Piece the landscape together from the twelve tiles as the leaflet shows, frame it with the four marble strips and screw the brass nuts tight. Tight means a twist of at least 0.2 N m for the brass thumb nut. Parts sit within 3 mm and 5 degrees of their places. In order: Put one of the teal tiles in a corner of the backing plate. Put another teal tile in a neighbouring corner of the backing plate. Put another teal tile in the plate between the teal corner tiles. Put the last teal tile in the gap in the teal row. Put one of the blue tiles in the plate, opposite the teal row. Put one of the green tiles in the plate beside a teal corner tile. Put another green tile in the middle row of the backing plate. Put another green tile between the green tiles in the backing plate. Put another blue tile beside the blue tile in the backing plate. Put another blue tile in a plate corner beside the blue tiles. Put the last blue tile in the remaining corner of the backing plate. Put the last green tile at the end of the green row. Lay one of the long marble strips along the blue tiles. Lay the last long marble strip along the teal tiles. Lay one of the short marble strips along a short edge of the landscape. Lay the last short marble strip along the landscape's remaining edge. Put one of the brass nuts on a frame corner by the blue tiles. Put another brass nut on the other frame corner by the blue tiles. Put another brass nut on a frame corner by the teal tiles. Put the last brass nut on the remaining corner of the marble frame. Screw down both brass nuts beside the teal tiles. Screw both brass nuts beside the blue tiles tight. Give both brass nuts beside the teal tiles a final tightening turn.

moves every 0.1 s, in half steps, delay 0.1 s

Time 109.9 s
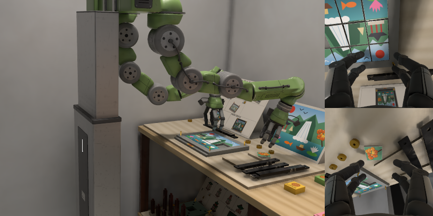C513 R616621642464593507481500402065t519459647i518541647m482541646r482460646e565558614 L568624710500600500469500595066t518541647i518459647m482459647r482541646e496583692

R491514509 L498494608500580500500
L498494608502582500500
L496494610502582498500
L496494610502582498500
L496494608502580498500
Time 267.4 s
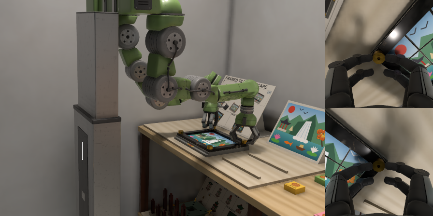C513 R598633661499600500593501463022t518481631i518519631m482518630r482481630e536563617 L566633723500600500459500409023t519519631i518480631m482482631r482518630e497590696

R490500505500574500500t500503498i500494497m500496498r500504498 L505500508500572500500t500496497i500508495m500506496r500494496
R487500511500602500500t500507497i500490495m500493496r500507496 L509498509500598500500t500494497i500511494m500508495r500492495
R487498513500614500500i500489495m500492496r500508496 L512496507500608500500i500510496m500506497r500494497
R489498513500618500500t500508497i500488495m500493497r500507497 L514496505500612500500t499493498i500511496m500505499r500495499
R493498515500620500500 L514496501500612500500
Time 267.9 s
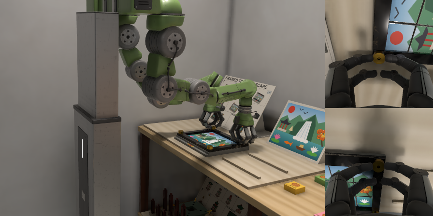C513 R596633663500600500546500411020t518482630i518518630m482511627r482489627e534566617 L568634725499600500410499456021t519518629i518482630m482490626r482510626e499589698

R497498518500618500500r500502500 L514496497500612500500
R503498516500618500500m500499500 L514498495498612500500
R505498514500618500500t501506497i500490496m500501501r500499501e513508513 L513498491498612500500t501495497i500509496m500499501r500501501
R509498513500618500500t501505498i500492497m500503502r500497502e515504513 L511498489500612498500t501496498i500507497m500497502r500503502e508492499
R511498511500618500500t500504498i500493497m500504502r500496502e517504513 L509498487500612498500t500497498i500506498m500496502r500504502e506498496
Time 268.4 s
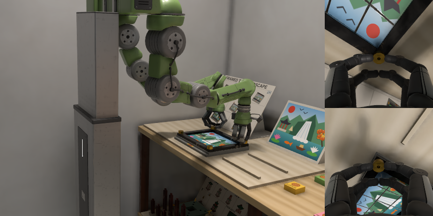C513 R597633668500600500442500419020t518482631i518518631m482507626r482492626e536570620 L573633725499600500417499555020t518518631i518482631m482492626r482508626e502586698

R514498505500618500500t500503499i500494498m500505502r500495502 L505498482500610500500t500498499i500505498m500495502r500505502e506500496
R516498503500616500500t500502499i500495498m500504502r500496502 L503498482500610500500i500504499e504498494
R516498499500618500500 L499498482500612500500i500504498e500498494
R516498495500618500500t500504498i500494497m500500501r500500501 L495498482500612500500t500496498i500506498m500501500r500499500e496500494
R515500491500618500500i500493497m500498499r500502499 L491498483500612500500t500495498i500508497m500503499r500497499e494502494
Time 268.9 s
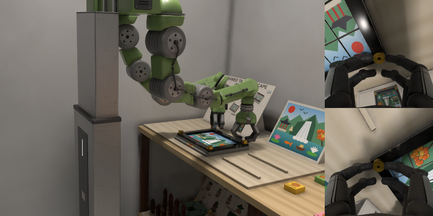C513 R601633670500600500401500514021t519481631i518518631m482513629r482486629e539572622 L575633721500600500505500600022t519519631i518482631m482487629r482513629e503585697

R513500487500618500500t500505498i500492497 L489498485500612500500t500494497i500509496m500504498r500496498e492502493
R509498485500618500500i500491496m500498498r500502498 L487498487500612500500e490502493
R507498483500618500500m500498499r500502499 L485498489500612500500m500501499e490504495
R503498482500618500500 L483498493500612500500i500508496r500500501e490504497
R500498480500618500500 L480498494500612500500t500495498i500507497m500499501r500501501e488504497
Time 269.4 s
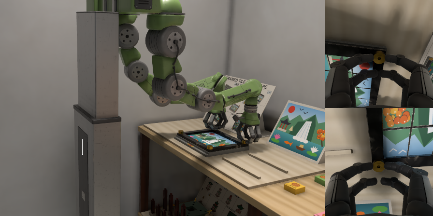C513 R604633667500600501467499594020t519482631i518518631m482511628r482489628e541575621 L572634717500600500588500547021t519519630i518482631m482491627r482509627e500586695

R496498480500616500500 L480498498500612500500
R491498481500616500500 L482498503500610500500t500496498i500506497m500498501r500502500
R489498483500618500500t500504498i501492496m500501500r500499500 L481498507500612500500i500505498m500498501r500502501
R485498485500618502500m500502501r500498501 L483498509500612500500t500497498m500498501r500502501
R483498489500618502500t500503499i501493497 L487498511500612502500
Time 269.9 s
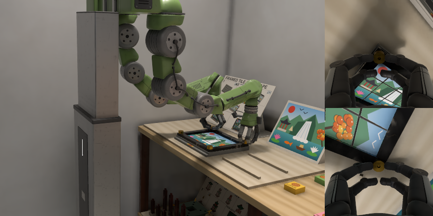C513 R603633662500600501568499573020t519482631i518518631m482510628r482490628e539579619 L568633717500600500586500448021t519519631i518482631m482489628r482511628e496587694

R483500493500610500500i501493497 L489498513500612500500
R488498495500570500500i501493497 L493498515500612500500t499496498i500506497m500501499r500499499
R494498498i501493497 L495498514500604500500t499495498i500507497
Ri501493497 L497496508500566500500m500502499r500498499
Li500508496
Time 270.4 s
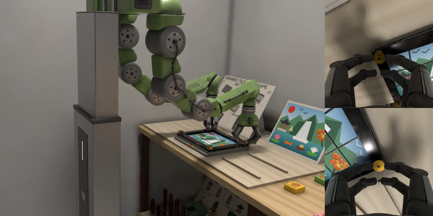C513 R600633661500600500600500507021t519482631i518518631m482511628r482488628e537583617 L566634721500600500501500400021t518519630i518482631m482489628r482512628e495585695

hold
Rt500504498i501492497
Rt500503498i501494497 Lt500496498i500506497
Rt500501499i500498499 Lt500499499i500502499
R498498498500492500500t500499500i500501500 L498498498500492500500t500501500i500499500m500499500r500501500
R504498500500452500500t500499500i500501500m500502500r500498500 L499498492500454500500t500501500i500499500m500498500r500502500
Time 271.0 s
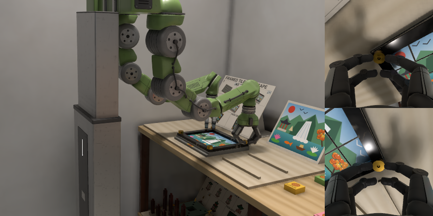C513 R600633661500600500600500508022t519481631i518519631m482511628r482488628e537583617 L566633721500600500492500400022t518519631i518481631m482490628r482510628e495585695

R512498503500410498500t500498500i500502500m500503500r500497500 L499498486500412500500t500502500i500498500m500497500r500503500
R513500507500390498500t500497500i500502500m500503500r500497500 L503498482502390498500t500503500i500498500m500497500r500503500
R511500509500386500500t500496500i500504500m500507501r500494501 L507498483502386500500t500504500i500496500m500493501r500507501
R509498513500384500500t500498499i500503499m500507501r500494501 L509498487500386500500t500502500i500498500m500492502r500508502
R507498515502384500500i500501499m500506501r500495501 L511500489500388498500t501500500i500500499m500493502
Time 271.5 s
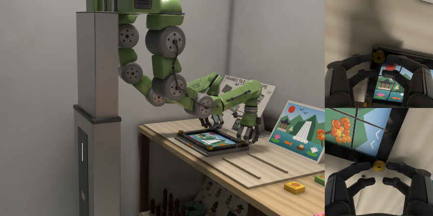C513 R604634662500600500558500581030t519477631i518523631m482517629r482483629e540580619 L567633718499600500570501428030t518523631i518477631m482484628r482516628e495586694

R503498516502384500500t500501499i500499499m500504501r500496501e509478511 L515498493500388498500r500504502
R499498516500384498500t500501500e507476511 L514498495500386500500t500499500
R495498518500386498500 L514498499500386500500m500499501
R491498515500386498500i500499500 L514498501500388500500m500499501r500501500
R489496513500386500500 L516498505500388500500r500501500
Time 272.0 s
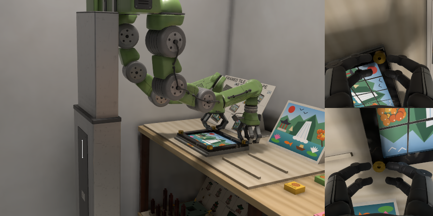C513 R604634667500600500457500590029t519478630i518523630m482522630r482478630e541575621 L571633717500600500597500524029t518522631i518478631m482479630r482521630e499587694

R485498511500386500500 L513498509500386500500
R483498509500386500500 L509498513502386498500
R482498505500386498500 L507498515502388498500
R482498501502384498500 L503498514500388500500
R480498498500384500500 L499498516500386500500
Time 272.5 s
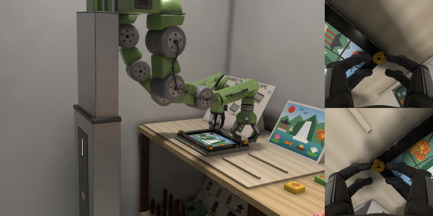C513 R600633670500600500400500506028t519478630i518522630m482522630r482478630e539572622 L575634720500600500528500596029t518522631i518478631m482478631r482522630e502586696

R482498495500386500500 L497498516500386500500
R483500491500386500500e490486493 L495498516500388500500
R485500487500384500500e491484491 L491498515502388500500
R489498485500386498500e491484491 L487498513502388500500
R491498483500386500500 L483498509500386498500
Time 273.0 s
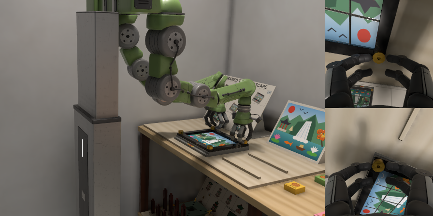C513 R596633668500600501446500416028t519478630i518522630m482522630r482478630e536569620 L574633724499600500431499572029t518522631i518478631m482478631r482522630e503585698

R493498481500384500500 L483498507500394498500
R499498482500384500500 L488500503500434500500
R501500482500394498500 L496498500500476500500
R503498490500434500500 L498498500500496500500
R498500496500474500500
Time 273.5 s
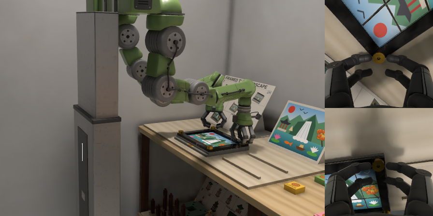C513 R596634663500600500542500409028t519478630i518522630m482522630r482478630e534566617 L571633725500600500402500519029t518522631i518478631m482478631r482522630e501587698

hold
hold
Rt500503500i500498500m500498500r500502500 L498498498t500497500i500503500m500503500r500497500
Rt500505500i500495500m500496500r500504500 Lt500494500i500505500m500505500r500495500
Rm500496500 Li500505500m500505500
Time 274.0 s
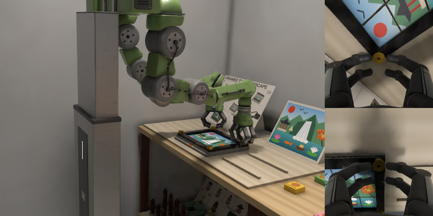C513 R596634663500600500546500411026t519479630i518521630m482521630r482479630e534566617 L571633725500600500402500519026t518521631i518479631m482480631r482521630e501587698

R500498498t500499500i500495500m500496500r500504500 Lt500499500i500499500m500505500r500495500
Ri500501500m500496501r500504501 Lt500502499m500505500r500495500
Rm500496501r500504501 Li500499499m500505500r500495500
Rm500495500r500505500 Lm500505500r500495500
Rm500495500r500505500 Lm500505500r500495500
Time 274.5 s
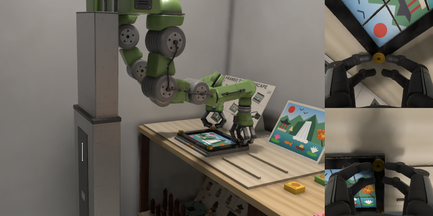C513 R596633663500600500546500411025t519479631i518520631m482515631r482485631e534566617 L571633725500600500402500519026t518520630i518479631m482487631r482513630e501587698

Rm500495500r500505500 Lm500505500r500495500
Rm500495500r500505500 Lm500505500r500495500
Rm500495500r500505500 Lm500505500r500495500
Rm500495500r500505500 Lt500495499i500505498m500504497r500496498
Rt500505499i500495498m500496498r500504498 Lt500488495i500515493m500513490r500487491
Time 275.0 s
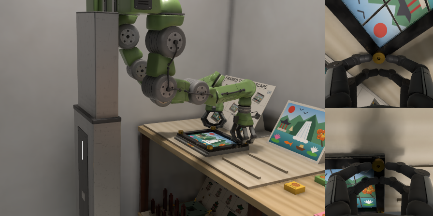C513 R596633663500600500546500411025t519479631i518520631m482508631r482492631e534566617 L571633725500600500402500519026t518520630i518479630m482494631r482507631e501587698

Rt500512495i500485493m500488491r500512491 Lt500497501i500500501m500502500r500497500
Rt500517491i500478487m500480484r500519484 Lt500493497i500508496m500509495r500491495
Rt500517489i500477485m500479483r500521483 Lt500487493i500517491m500518488r500483488
R498498500500508500500t499518489i500475485m500478483r500522483 L500500498500506500500t500483489i500524485m500524481r500477481
R498498506500542500500r500522484 L504500496500540500500
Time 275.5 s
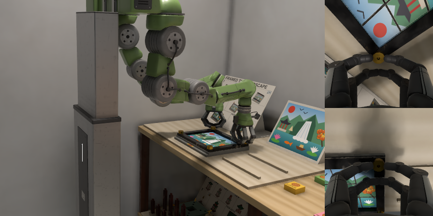C513 R596634663500600500546500411020t520482630i518518630m482505629r482495629e534566617 L571633725500600500402500519020t518517630i518481630m482495630r482506630e501587698

R495496512500578500500 L510500495502578500500t501483490i500525486m500524482r500476482
R497498514500594500500 L513500491502596500500
R499498514500598500500 L511500487500598500500
R501498514500600500500 L507500485498598500500
R503498512502600500500 L505500482500600500500
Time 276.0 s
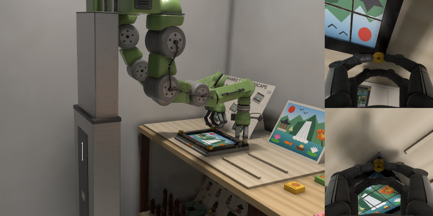C513 R596633667500600500474500404020t517483630i518518630m482505629r482495629e535568619 L574633724500600501440500580020t519517630i518481630m482495630r482505630e502586698

R507498511502598498500 L502500480500600500500
R509498511500598498500 L498500480500600500500
R509498509500598500500 L495502482500598502500
R512498505502598500500e515502509 L493502481500598502500
R514498503502600500500e513500507 L489500483500600500500e492504493
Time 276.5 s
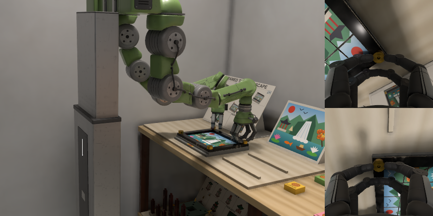C513 R599633669500600500407500462020t517483630i518518630m482505629r482495629e537571621 L575633720500600501528499596020t519517631i518481630m482495630r482505630e503585696

R514498501500600498500 L487500485500596500500e490510493
R512498497500598498500 L487502487500582500500e492508495
R512498495500596500500i499474483 L487502491498568502500t499482488m500524481e492502497
R510498495500584500500i499474483 L487500493498560502500e492502497
R508498495500568498500i498474483 L488500493500558500500e494502498
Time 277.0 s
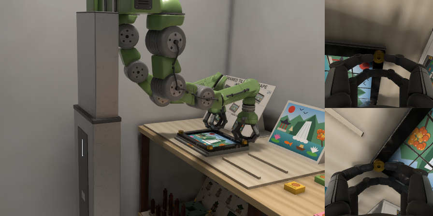C513 R602633669499600500413499549020t517483630i518518630m482505629r482495629e540572622 L573633717500600501587500550020t519517631i518481630m482495630r482505630e500586695

R506496494500562498500t502517490i498474484 L487502493500560500500e492504497
R504496494500560500500i498474483 L486500495500560500500
R505498492500560500500i498474483 L486500497500558502500
R503498490500560500500t500518489i498475484 L486500497500558502500
R501498490500560500500i498475484 L486500499498558500500
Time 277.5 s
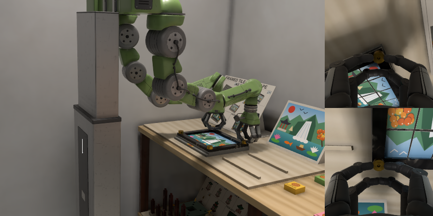C513 R604633668500600500453500588019t519483631i518518630m482505629r482495629e542574622 L570633717500600501600500497020t518517631i518481631m482495630r482505630e498587694

R501498490500560500500i498475483 L486500499498560500500
R499498490500560500500i498475484 L486500501500560500500
R499498490500560500500i498475484 L488502503500560502500
R497498490500562500500i498475484 L488502503500560502500
R497498492500558500500i498474483 L490502505500556500500
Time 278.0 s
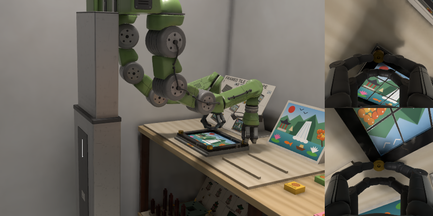C513 R605633665500600501507499600019t520483631i518518631m482505629r482495629e541576621 L568633717500600500584500446019t518516630i518481631m482495630r482505630e496587694

R496498494498544500500i498474483 L492502505500544500500
R498498496498530500500i499474483 L494502504500530500500
R498498498500522500500i499474483 L494502504500522500500
R498498500500500500500i499474483 L498500500500500500500
Ri499474483
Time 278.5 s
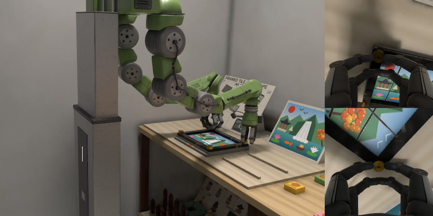C513 R604633664500600500537500593019t520483631i518518631m482505629r482495629e541578620 L567633718501600501564500423019t519516630i518481631m482495630r482505630e495587694

hold
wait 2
R500500498500504500500
R498500496500522500500 Lt500483489i501525484
R496500494500544500500
R497500492500556500500
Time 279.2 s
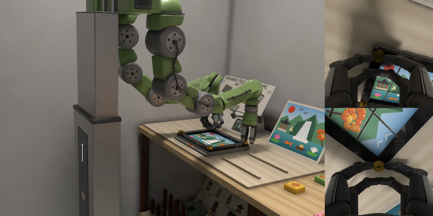C513 R604633664500600500540500592019t520483631i518518631m482505629r482495629e541578620 L567633718500600501567500426019t518516630i518481631m482495630r482505630e495586694

R499500490500556500500
R499500492500544500500
R500500500500486500500 L500498498
hold
R502500500500488500500
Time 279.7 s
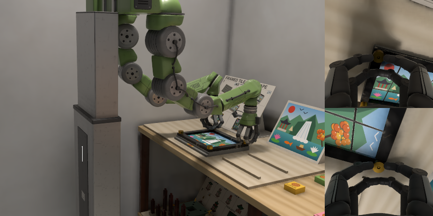C513 R603633663500600500564500577019t520483631i518518631m482505629r482495629e540580619 L567633718500600501567500426019t518516630i518481631m482495630r482505630e495586694

L498498500
hold
R500500496500506500500 L498500500500506500500
R501500490500528500500 L498502504500526500500
R501500486500546498500 L495502508498544500500
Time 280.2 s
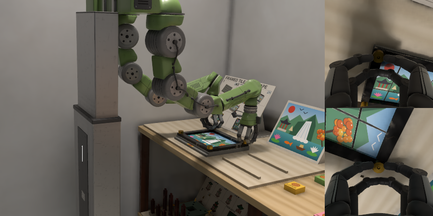C513 R603633663499600500564500577019t520483631i518518631m482505629r482495629e540579619 L567633718500600501564500423019t518516630i518481631m482495630r482505630e495586694

R499500486500556498500 L493502508498552500500
R497500488500552500500 L494504506500546502500
R499500490500532500500 L494504502502528502500i501524485
hold
hold
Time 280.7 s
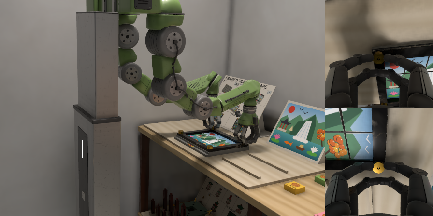C513 R602633663500600501587500550018t520483631i518518631m482505629r482495629e539581618 L567633720501600500535500406019t518517631i518482630m482495630r482505630e495585695

hold
R505500488498500500500t498515490i500478486m500481487r500519487 L494504498500498502500t500484489i501521487m500521484r500479484
R507500490498486500500t499514491i501480488m500483488r500517489 L494504496500484502500t500485490i501519489m500519486r500481486
R509500491500470500500t499513492i501482489m500484490r500515490 L496504494500468500500t500487491i501517490m500518487r500483488
R509500493500462500500t500513492i501483490m500485490r500514491 L497504492500460500500t500487492i501516492m500517489r500484489
R509502493500464500500t499512492m500486491 L497504492500462502500t500488492i501515492m500516489r500484490
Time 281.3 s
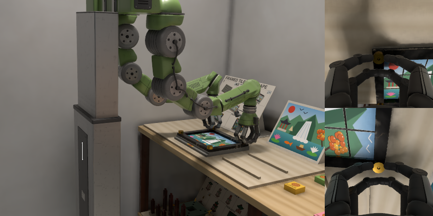C513 R602633663500600500581500559019t519483632i518518631m482505629r482495629e539581619 L567633719501600500545500411020t518517631i518481630m482495630r482505630e495586694

R509500493500476498500i501484491r500513492 L494504494498474502500t500488493i501515493m500515490r500485491
Rt500511493i501485492m500487492r500512492 Li501514493
Lt501488493i501513493r500486491
R507500488t500511494r500512493 Li501513494
L500498498500500500500t501489493i501513494m500514491
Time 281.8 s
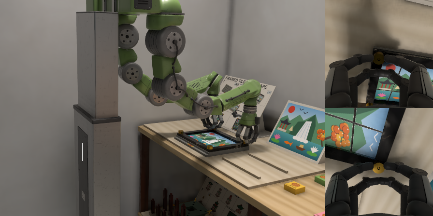C513 R602633663500600500570500572019t519483631i518517631m482505629r482495629e539580619 L568633719501600500559499420020t518517631i518482630m482495631r482505630e496586694

L500498498i501513494
Ri500486492 Li501513494
Rt500510494 Li501513493
Lt500490494i501511494m500513492r500488492
Lt500496498i500505498m500506497r500494497
Lt500501500i500500501m500499500r500501500
Li500499500m500498500r500502500
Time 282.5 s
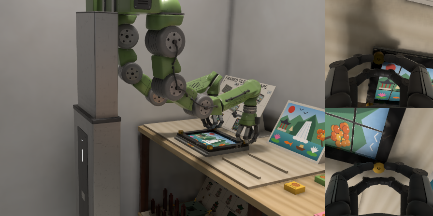C513 R602633663500600500570500572019t518483631i518518630m482505630r482495629e539580619 L568633719501600500559499419020t519517631i518482631m482495631r482506631e496586695

Lt500502500i500498500m500498499r500502499
Lt500503500i500497500m500498499r500502499
Lt500505500i500495500m500495500r500505500
Lt500507500i500492500m500486500r500514500
L500498496t500503500i500494500m500486500
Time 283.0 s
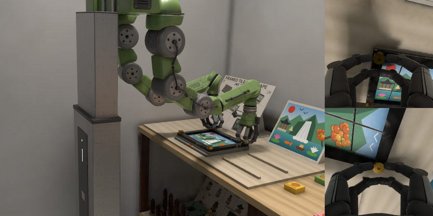C513 R602633663500600500570500572019t518483631i518518630m482505630r482495629e539580619 L568633719501600500559499420029t519522631i518478631m482490631r482511630e496586695

Lt500499500i500498500m500491500
Li500502500m500496500
Li500504500
Ri500486493m500488493r500511493 Li500504500
L498502496
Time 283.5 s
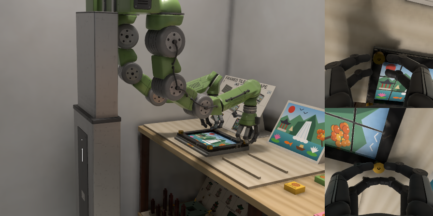C513 R602633663500600500570500572019t518483631i518518630m482505630r482495629e539580619 L568633719501600499560499420030t519522631i518476631m482478631r482522630e496586695

L494504496
L492504499502530502500
L492500505502570502500
L495498510500592500500
L497498510500592500500
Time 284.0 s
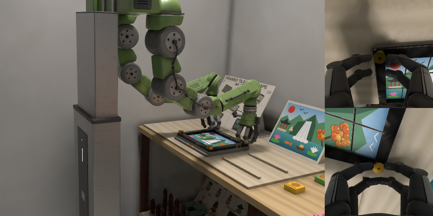C513 R602633663500600500570500572019t518483631i518518630m482505630r482495629e539580619 L566633720500600500530500405028t519522631i518478631m482478631r482522630e495586694

L500500506500564500500
L500498500500526500500
hold
hold
hold
hold
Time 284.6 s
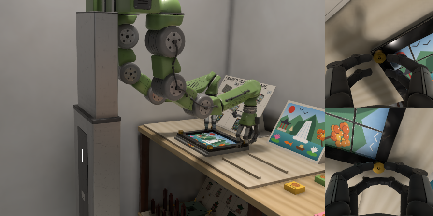C513 R602633663500600500570500572019t518483631i518518630m482505630r482495629e539580619 L566633721500600500493500400028t519522631i518478631m482478631r482522630e495584695

hold
L502498496
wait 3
Lt499496499i500505500m500505500r500496500
Lt499495499r500495500
Lt500496500i500505500m500505500
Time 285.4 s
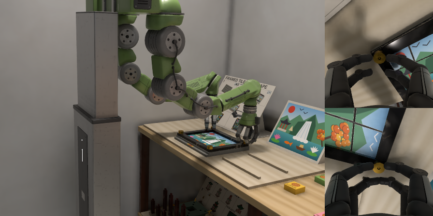C513 R602633663500600500570500572019t518483631i518518630m482505630r482495629e539580619 L566633721500600500493500400024t518520631i518480631m482480631r482520630e495584695

Lt500501500i500501500m500501500r500498500
Lt500497498i500507497m500506497r500495498
L500500496t500492495i500514492m500512493r500488494
Lt500488493i500520488m500517489r500483490
Li500518490m500512493r500488493
L501498492500484500500t500488494i500519490m500507498r500493497
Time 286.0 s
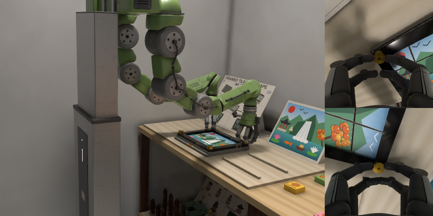C513 R602633663500600500570500572019t518483631i518518630m482505630r482495629e539580619 L566633721500600500493500400020t518519630i518483630m482493624r482507625e495584695

L499498486502440500500t500489496i500517492m500504500r500496500
L502500480502402500500t500491496i500515493m500502501r500498500
L506502478500386500500t501493497i500513494m500499501r500500501
L508502481500384500500t501496498i500510496m500497502r500503501
L509502483500384502500t500497499i500508497m500496502r500504502
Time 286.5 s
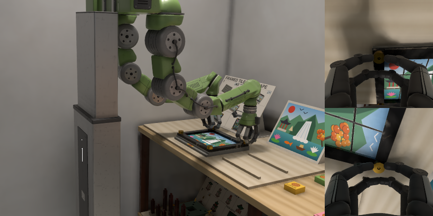C513 R602633663500600500570500572019t518483631i518518630m482505630r482495629e539580619 L567633719501600500551500414020t518518630i518482631m482494626r482507627e495586694

L513504483500384502500t500498499i500507497m500495502r500505502
L517504489500384500500t500498500i500505498m500496502r500504502
L517504493498386500500t500499500m500497502r500503502
L516502497500386500500t500498500m500499501r500501501
L516502501500386500500t500497499i500507498
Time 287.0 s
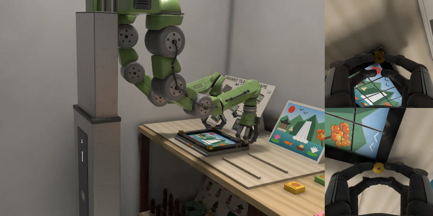C513 R602633663500600500570500572019t518483631i518518630m482505630r482495629e539580619 L571633716500600500600500503021t519519631i518482631m482488629r482513629e498586694

L516500503500384500500t500495498i500508498m500502499r500498499
L513498507500384500500
L511498511500384500500i500508497
L507498513500386498500
L503498514502386498500i500507497
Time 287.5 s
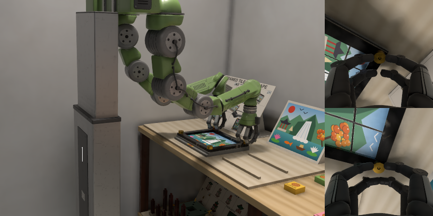C513 R602633663500600500570500572019t518483631i518518630m482505630r482495629e539581619 L574634719500600500546500589021t518519631i518483631m482490629r482511629e502585696

L501498514502384500500t500496498m500499500r500501500
L499498514500384500500i500506497
L495498514500386500500
L491498511500386500500
L487498509502384500500
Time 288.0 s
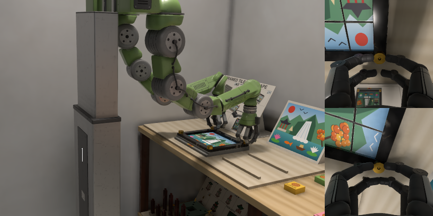C513 R602633663500600500570500572019t518483631i518518630m482505630r482495629e539580619 L574634723500600500446500584021t518519631i518483631m482489629r482512629e503585698

L485498507502384500500i500507497
L484498503500386500500m500501500
L482498501500386500500t500496498
L482498499500386500500r500499500
L482500495502384500500
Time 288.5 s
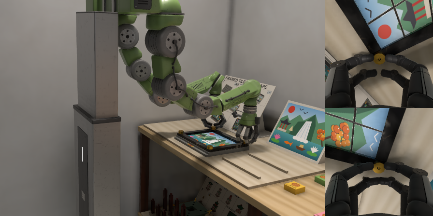C513 R602633663500600500570500572019t518483631i518518630m482505630r482495629e539580619 L570633725500600500400500494021t518519631i518482631m482489629r482512629e500588698

L483500491500384500500
L485500485500386500500
L487500485500404500500
L493500489500446500500
Lt500497499m500499500r500501500
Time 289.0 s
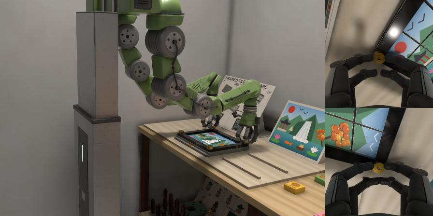C513 R602633663500600500570500572019t518483631i518518630m482505630r482495629e539581619 L567633723500600500453500412021t518519631i518482631m482490629r482511629e497590696

L498500496
hold
Lt500494497i500512494m500504498r500496498
Lt500488494i500520489m500512493r500488493
Lt500483490i500527482m500518487r500482487
